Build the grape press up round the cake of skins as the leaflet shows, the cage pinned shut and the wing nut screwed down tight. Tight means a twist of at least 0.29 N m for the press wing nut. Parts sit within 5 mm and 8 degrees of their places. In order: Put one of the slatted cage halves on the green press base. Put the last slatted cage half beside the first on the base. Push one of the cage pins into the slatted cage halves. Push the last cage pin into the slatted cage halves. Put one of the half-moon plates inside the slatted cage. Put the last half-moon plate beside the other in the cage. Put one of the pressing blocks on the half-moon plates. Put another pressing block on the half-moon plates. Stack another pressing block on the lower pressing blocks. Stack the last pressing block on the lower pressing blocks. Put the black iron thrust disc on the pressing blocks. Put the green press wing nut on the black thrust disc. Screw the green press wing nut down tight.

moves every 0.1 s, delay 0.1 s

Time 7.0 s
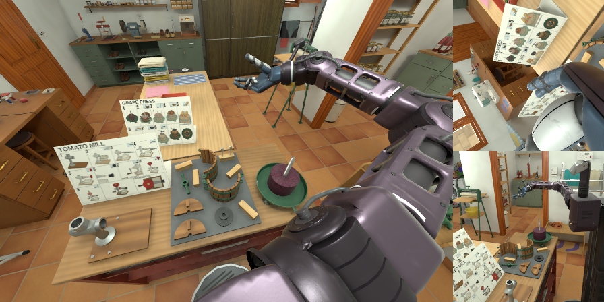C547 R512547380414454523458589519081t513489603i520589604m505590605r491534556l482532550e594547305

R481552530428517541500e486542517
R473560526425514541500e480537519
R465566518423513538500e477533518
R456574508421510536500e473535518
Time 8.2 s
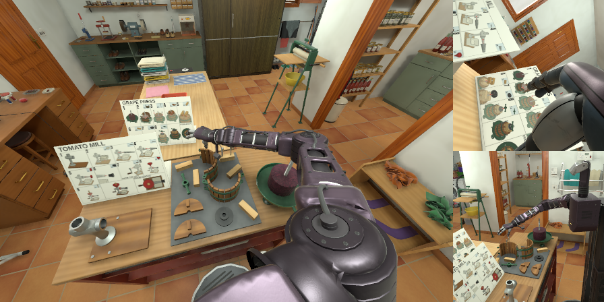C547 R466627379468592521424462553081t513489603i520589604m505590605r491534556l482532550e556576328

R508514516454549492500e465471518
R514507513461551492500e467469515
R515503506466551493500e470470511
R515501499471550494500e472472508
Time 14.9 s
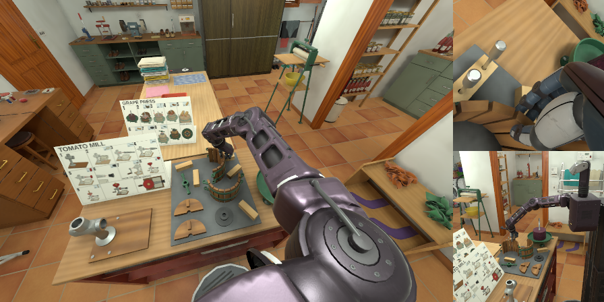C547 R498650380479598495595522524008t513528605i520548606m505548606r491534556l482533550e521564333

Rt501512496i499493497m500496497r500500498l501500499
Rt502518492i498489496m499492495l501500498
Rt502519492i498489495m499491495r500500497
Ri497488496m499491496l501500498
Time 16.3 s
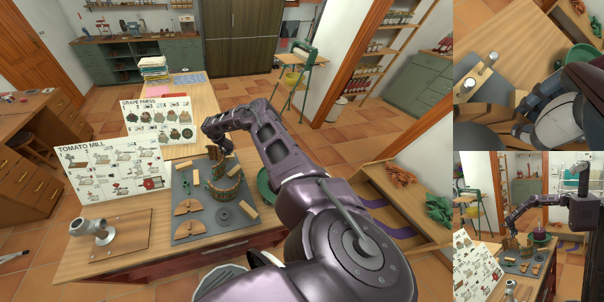C547 R498640380479598495594522526005t513529604i519547606m505547605r492534549l482535543e527555335

R504464503499476500500
R505464503500472500500t502520492r500501499
R506465503500470501500
R509467503499470501500
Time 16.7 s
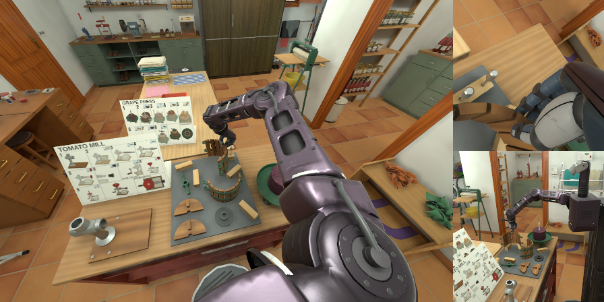C547 R500625382482597487577522560005t513529604i519547606m505547605r492535547l482535543e537545334

R514471504499470501500e536490495
R521476505499471501500e541497493
R531483506499471501500e547505490
R542491507498471501500e548508487
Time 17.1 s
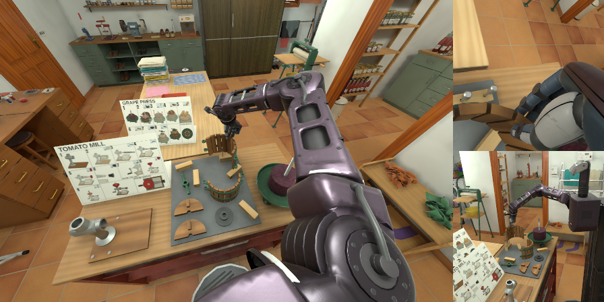C547 R507616384487597480551524583005t513529604i519547606m505547605r492536547l482535543e552542332

R550500508498472501500e548514484
R556507508498475501500
R559511508498477501500
R559512508498477501500
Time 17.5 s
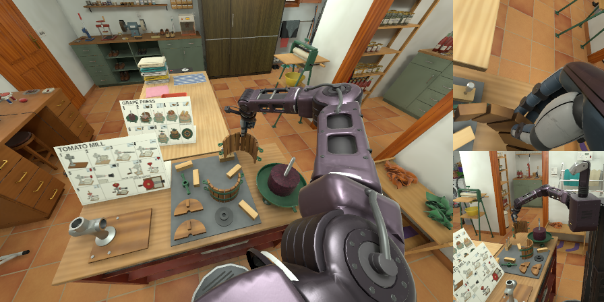C547 R527617388495596474518526595005t513529604i519547606m505547605r492536547l482535543e569548326

R558512505498478500500
R558511499498479499500
R553510489498481499500
R546508479499485500500
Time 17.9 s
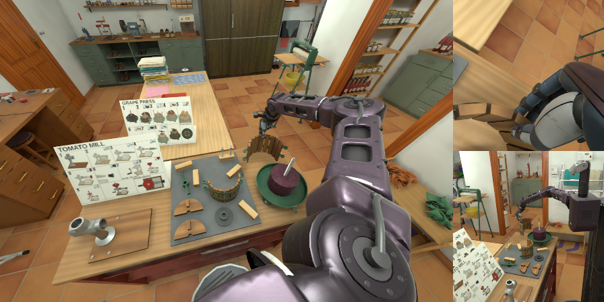C547 R553623389503596471487530595005t512529604i519547606m505547605r492536547l482535543e579552320

R533511477499489500500
R518517483
R506522491499498499500
R500524497
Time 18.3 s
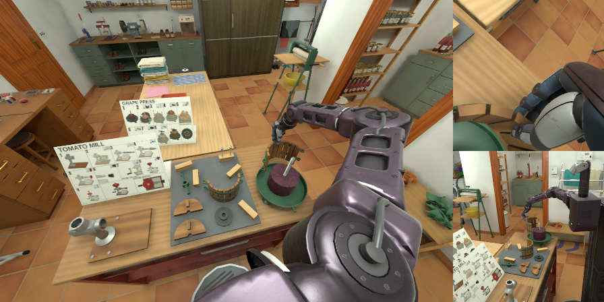C547 R562629383506595471477530593005t512529604i519547606m505547605r492536547l482535543e584554316

R499519498
R499509498
hold
Rt501520492i499490496m500493497
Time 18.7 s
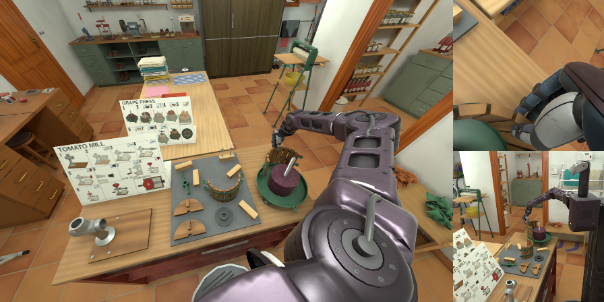C547 R563635382507595470477531592005t512529604i519547606m505547605r492536547l482535543e583556316

hold
hold
hold
hold
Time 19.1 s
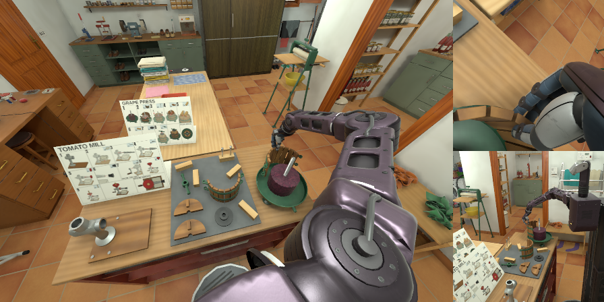C547 R563635382507595470477530593005t512529604i520546606m505547605r492536547l482535543e583556316

R498497499
hold
hold
Rt503520492
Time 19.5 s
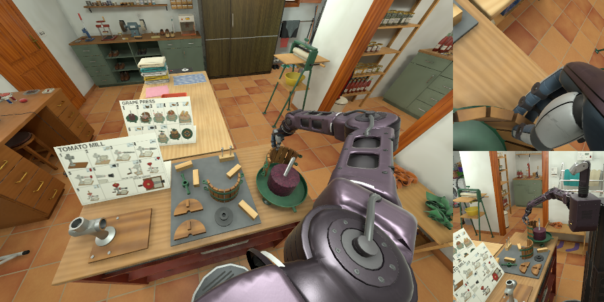C547 R562635382507595470477530593005t512529604i520546606m505547605r492536547l482535543e583556317

hold
R500499497
R502501491501504499500
R504503486503507498500
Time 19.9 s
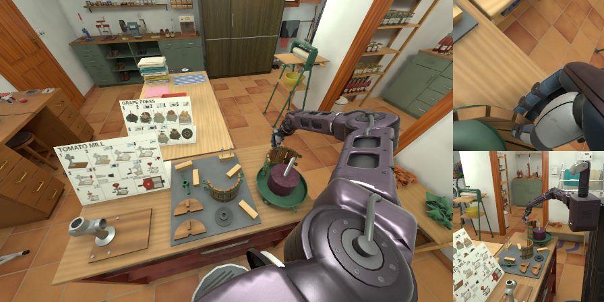C547 R563635382507595470478530593005t512529604i520546606m505547605r492536547l482535543e584556316

R503506485503507499500
R502510487
R501513489
R500512492
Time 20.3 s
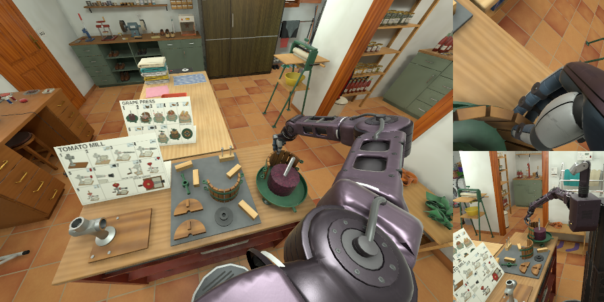C547 R564639377506596473485527595005t512529604i520546606m505547605r492536547l482535543e587556313

R500507494
hold
Rt504520492m499492496
hold
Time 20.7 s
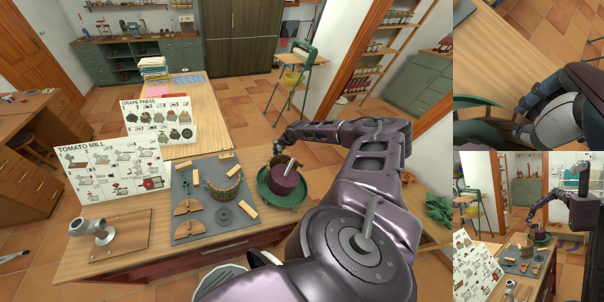C547 R565642375506596473485528595005t512529604i520546606m505547605r492536547l482535543e587556313

hold
R499499497
R499499494
R500499491
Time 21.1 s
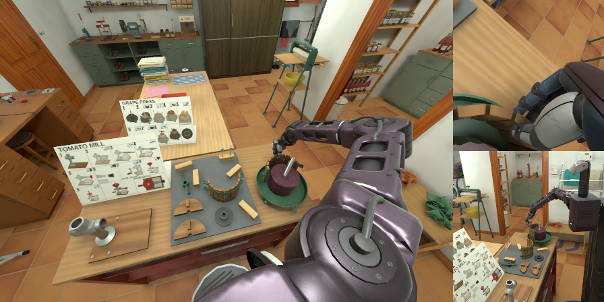C547 R565642375506596473485528595005t513529604i521546606m505547605r492536547l482535543e587556312

R501499489
R502498489
R501498489
R500500492
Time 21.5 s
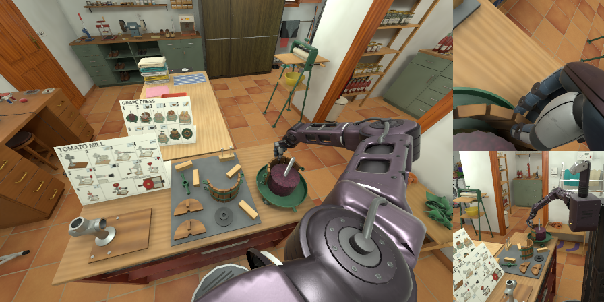C547 R565642372506596473485528595005t513529604i521546606m505547605r492536547l482535543e590556310

R499502495
R499501498
hold
hold
R499500499500501500500t502511496i499495498m500496498
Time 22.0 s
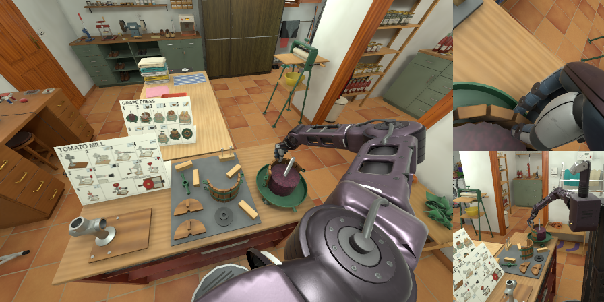C547 R566643370506596473485528595005t513529604i520546606m505547605r492536547l482535543e590556309

Rt499500500i500499500m500499500
Rt500498500i500502500m500502500
Rt500496500i500505500m500505500
Rt501493500i500512500m500509500r500500501l500500501
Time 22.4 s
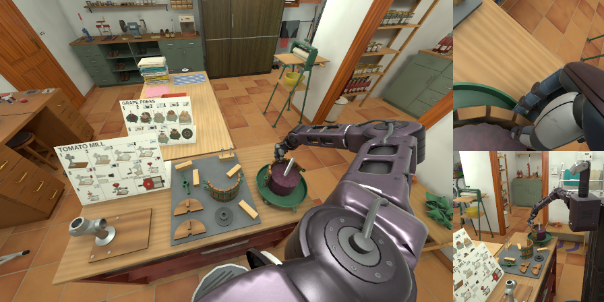C547 R566643370505596473486528595012t512525605i521549606m505550605r492536547l482535543e590556309

Rt501493499i499511499m500509500r500497503l501497503
Rt500497500i499507500m500505501r500499505l500499504
Ri499501500m500502500r500499503l501498504
Rt500502500i500499500r500500502l500500504
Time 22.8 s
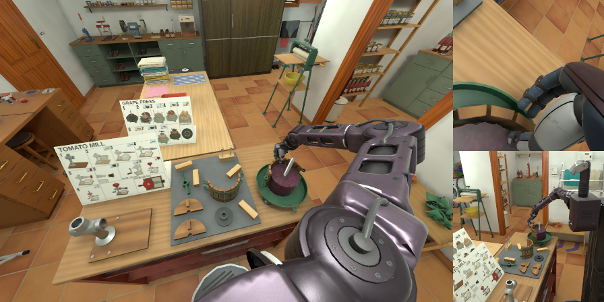C547 R566643370505596473486528595024t513521604i520558606m505557605r492534551l482533546e590556310

Rr500501503
Rt500501500l500500502
Rr500500503
Rl500500501
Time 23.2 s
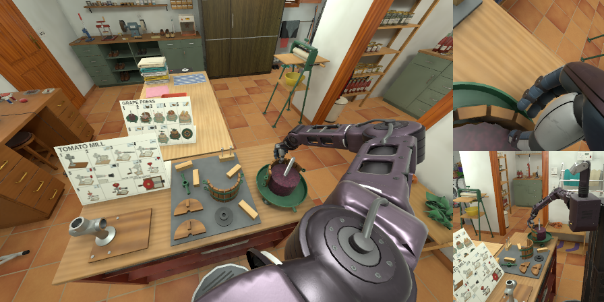C547 R566643370505596473486528595022t513522605i520557605m505557605r492534555l482533549e590556310

R499499499
R499494499e500495501
R499486499e500486501
R499479499e500480500
R499476499e500479500
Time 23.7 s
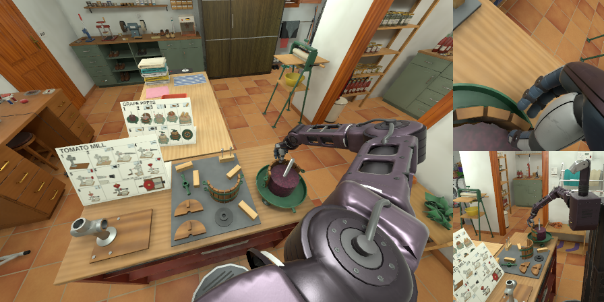C547 R566642370505596473486528595022t513522605i520557605m505557605r492534555l482533550e590556309

R499480499e499480501
R499487499e498486502
R499495499
hold
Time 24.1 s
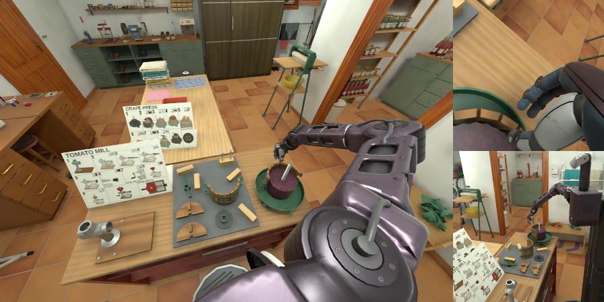C547 R566643370505596473486528595022t513522605i520557605m505557605r492534555l482533550e590556310

hold
hold
R498498498501499500500t500499500i500501500m500501500
R491490496502493500500t500497500i500503500m500503500
R482483494504487501500
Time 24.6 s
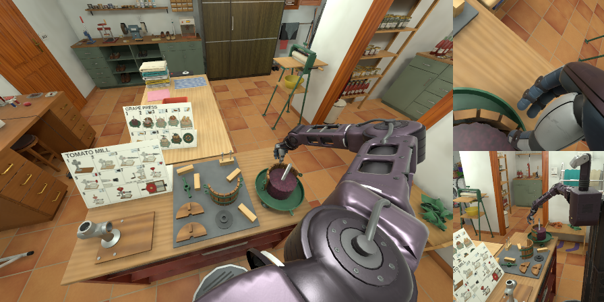C547 R565643370506596474485527595023t513522605i520557605m505557605r492534555l482533550e591556309

R467483494507481502500
R454490496509478503500
R446504500508480504500
R444518505507484504500
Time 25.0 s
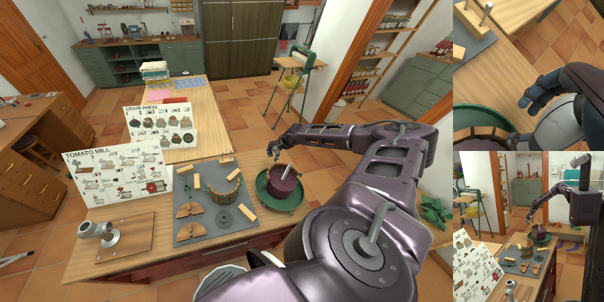C547 R552637369508599485460517590028t513519605i520559605m505560605r492534555l482533550e590556310

R444526507507488504500
R444528505507491504500
R445525494507495505500
R447520481508499506500
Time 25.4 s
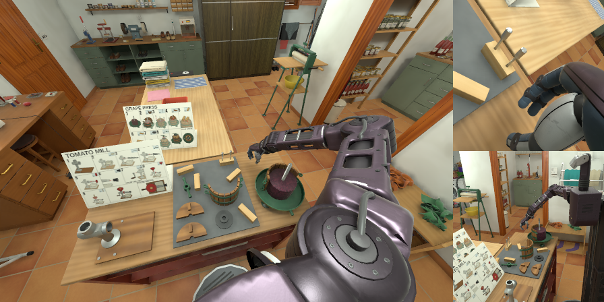C547 R528649370504600496445506583028t513519605i520560605m505560605r492534555l482533550e579561319

R453511465509504506500
R461502454510509506500
R469494446511513506500
R475489443510516505500e497517497
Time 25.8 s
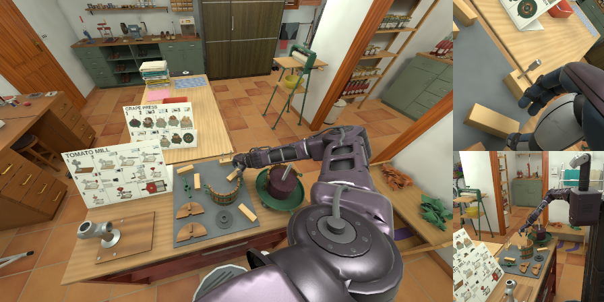C547 R513651357497600507451493587028t513519605i520560605m505560605r492534555l482533550e578570318

R477488442510516505500e489520501
R479489446509515504500
R485497461506511502500
R492504478504506501500e491524494
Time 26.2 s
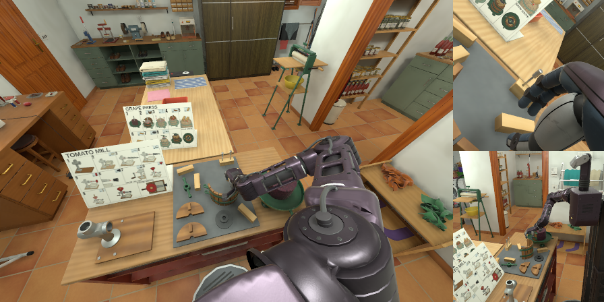C547 R504647335493598521473478594028t513519605i520559605m505560605r492534555l482533550e572579319

R491508487e502531481
R494509490501502500500e512541465
R500507493501503499500e514535465
R504504497e510517480
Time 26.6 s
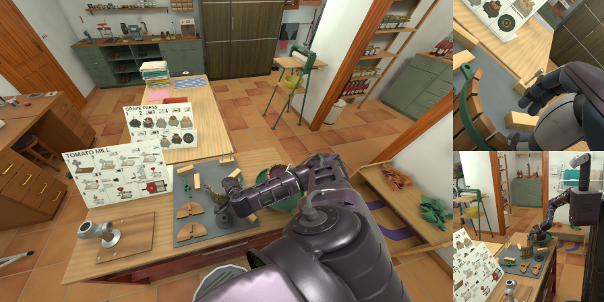C547 R501650331494597523475477594028t513519605i520559605m505560605r492534555l482533550e575593308

hold
hold
hold
hold
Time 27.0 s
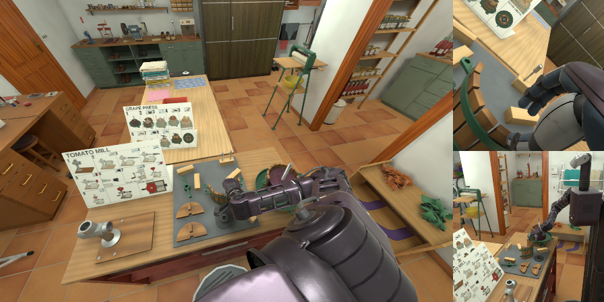C547 R502651331494597524476476594028t513519605i520559605m505560605r492534555l482533550e575594307

hold
R500500500
R500500500
hold
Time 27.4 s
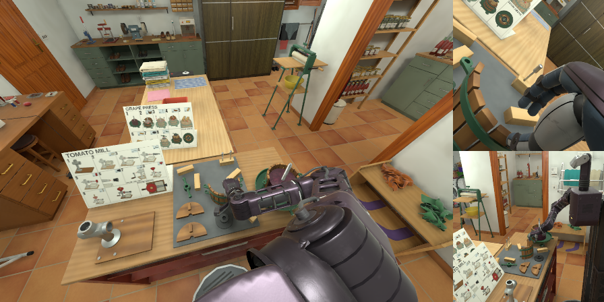C547 R503651331494597524476476594028t513519605i520560605m505560605r492534555l482533550e575594307

hold
R499510500
R499520500
R498524500
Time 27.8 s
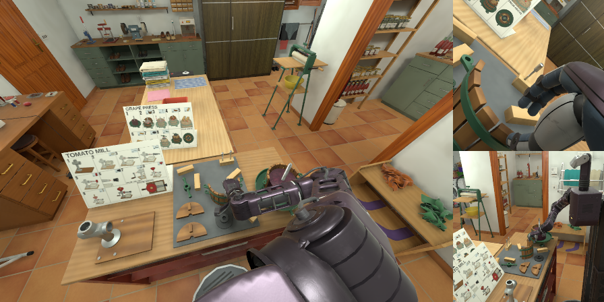C547 R503654332495597524476476594028t513519605i520560605m505560605r492534555l482533550e575596306

R498522499500500501500
R499514499
hold
hold
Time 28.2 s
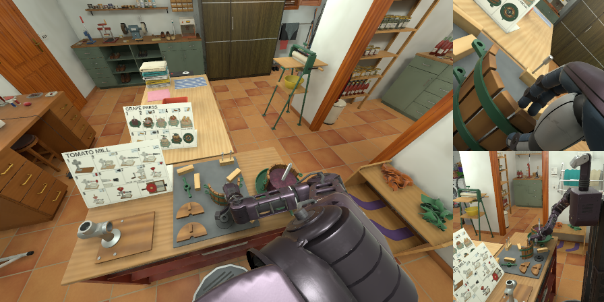C547 R502660331494597524477475594028t513519605i520559605m505560605r492534555l482533550e574598304

Rt500506500i500495500m500495500
hold
R499500500t500506500
Rt500505500i500495500m500495500
Rt500504500i500495500m500495500
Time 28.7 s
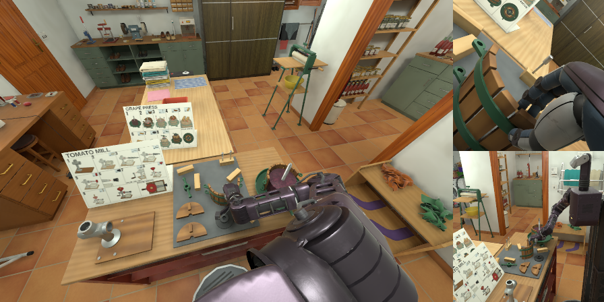C547 R502660332494597524477476594016t513525605i520554605m505555605r492534555l482533550e574598305

Rt500504500i500495500
Rt500505500i500495500m500495500
Rt500505500i500495500m501495500
Rt499500500i500495500
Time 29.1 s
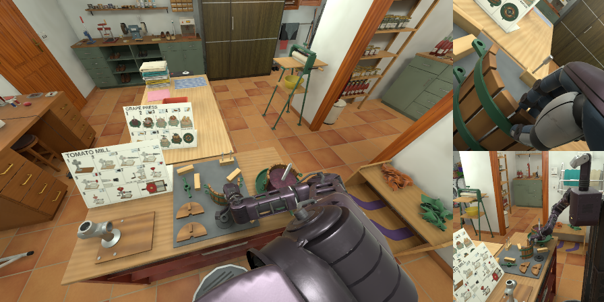C547 R502660332494597524477476594008t513529605i520549606m505550605r492534555l482533550e574598305

Rt500505498i499497499m500499499
Rt501512495i498495497m499496497r500500499l501500499
Rt502520492i498492496m499493496r500500497l501500498
Rt502520492i498491496m499491496
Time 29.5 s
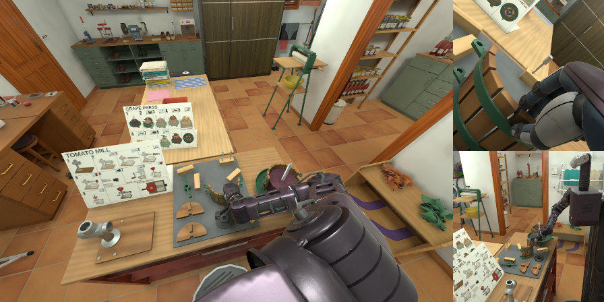C547 R502661331494597524477476594005t513531604i520548605m505549605r492534554l482533549e574598304

Rl501500498
Rt502518493r500500498l500500498
Rr500500498
Rr500500498l500500498
hold
Rr500500498l500501498
R499497499
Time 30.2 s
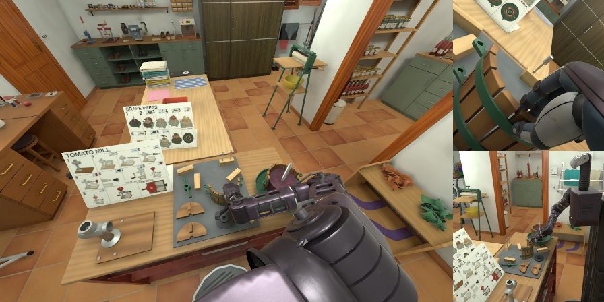C547 R502661331494597524477476594005t513531604i519548605m504548605r492534550l482533545e574598304

R499488499
R499478499i499490496m500491495r499501498l500501499
R498472495500501500500
R496473490e508510482
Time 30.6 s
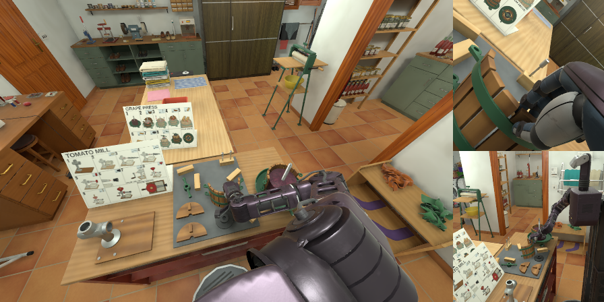C547 R502652330494597523477476594005t513531604i520548605m505549605r491535548l482535544e575596305

R495482483500502500500e508535449
R499493477500504500500e504546429
R501500474501506500500r500501499l500500499e497541429
R500498478e493530442
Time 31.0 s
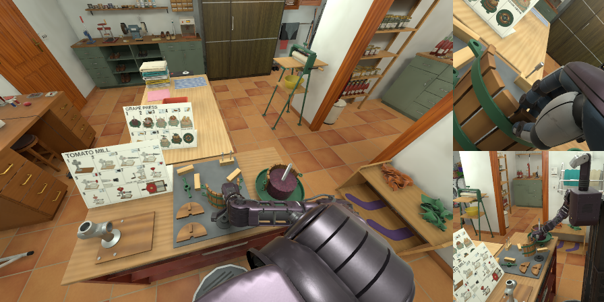C547 R501650323495597523481477595005t513531604i521548605m505549605r491535547l482535543e576611283

R500486500501500499500e494516466
R501474521501497499500e496506489
R501472530501496500500e498499504
R501479525501496500500e501496511
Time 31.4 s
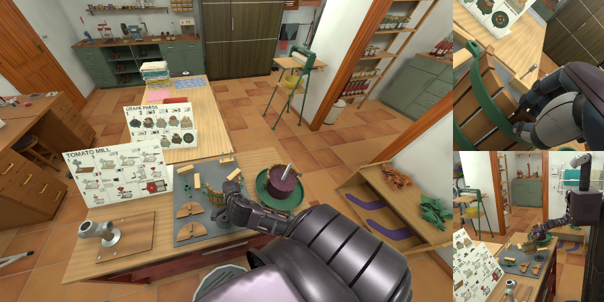C547 R502643328495597523479476595005t513531604i521548605m505549605r491535547l482535543e574615276

R500488514501497500500
hold
hold
hold
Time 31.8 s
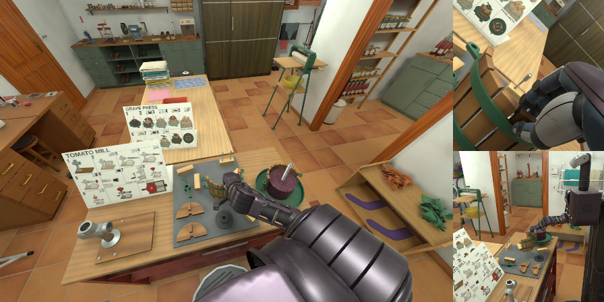C547 R502640331494597523477476594005t513531604i521548605m505549605r491535547l482535543e575614278

hold
R499499500
R499500500
hold
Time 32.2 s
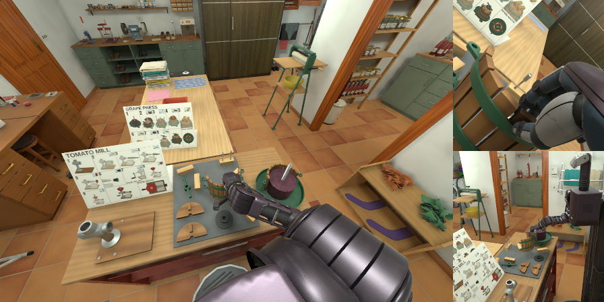C547 R502640332494597523477476594005t513531604i521548605m505549605r491535547l482535543e575614278

Rt503517493r500501500
hold
hold
B499501498
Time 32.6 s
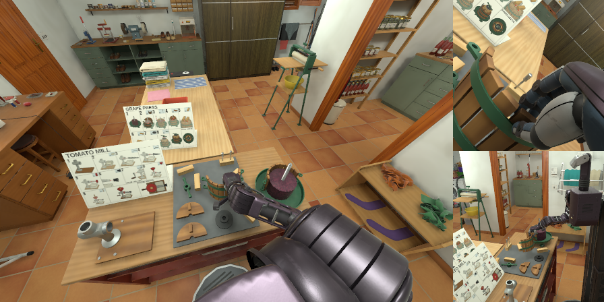C547 R502640331494597523477476594005t513531604i521548605m505549605r492536547l482535543e575614278

B496509488
B492523471
B487537454
B484546443
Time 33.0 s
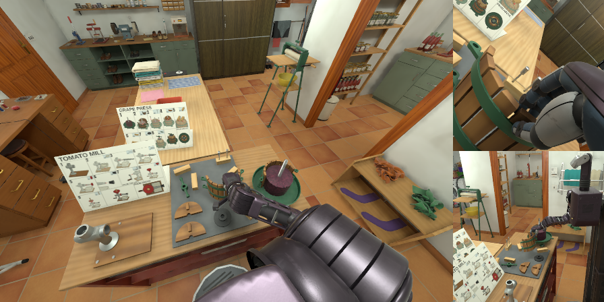C548 R501641330494597523477476594005t513531604i521548605m505549605r492536547l482535543e573614276

B483549440
B484545444
B487536455
R501501505 B492521473
